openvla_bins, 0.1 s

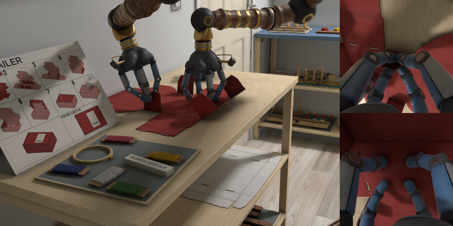R 125 -54 1527, 5 94 34, -97 12 -20, 60, tips 0 -40 179, 40 0 179, 0 40 179, -40 0 179. L -76 -56 1463, 33 93 14, -92 35 -15, 3, tips 0 11 178, 11 0 178, -1 -12 177, -12 -1 178. Base. Camera 485, -5 -94 -33

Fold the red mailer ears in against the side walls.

128 128 128 128 128 128 89 128 128 128 128 128 128 128 128 128 128 128 128 131 126 126 130 128 129 0 128 129 129 128 128 128 128 127 129 127 128 129 128 128 128
